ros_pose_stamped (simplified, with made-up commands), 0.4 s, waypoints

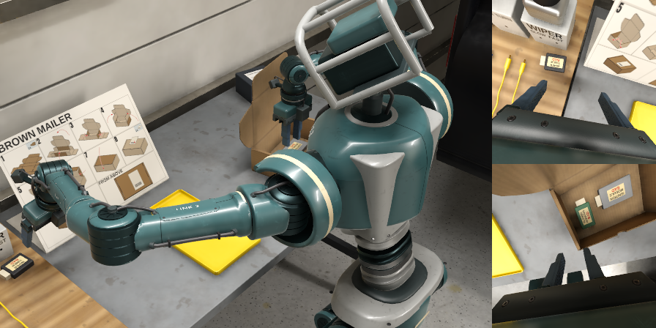R 389 -215 160, 1 0 -100, 0 -100 0, 36. L 573 445 160, 41 2 -91, 7 -100 1, 98. Base. Camera -502 932 1120, 55 -59 -59, -74 -67 -1
right_pose: {position: {x: 0.3891, y: -0.2154, z: 0.1604}, orientation: {x: -1.000, y: 0.001, z: -0.003, w: 0.002}}
right_gripper: {position: 0.0357}
left_pose: {position: {x: 0.5725, y: 0.4453, z: 0.1603}, orientation: {x: -0.977, y: -0.037, z: -0.209, w: 0.004}}
left_gripper: {position: 0.0982}
base: {forward: 0.0000, left: 0.0000, turn_left: 0.000}

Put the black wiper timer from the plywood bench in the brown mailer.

right_pose: {position: {x: 0.3890, y: -0.2156, z: 0.1607}, orientation: {x: -1.000, y: 0.001, z: -0.003, w: 0.002}}
left_pose: {position: {x: 0.5725, y: 0.4458, z: 0.1609}, orientation: {x: -0.978, y: -0.037, z: -0.207, w: 0.007}}
base: {forward: -0.0021, left: 0.0452, turn_left: -0.004}
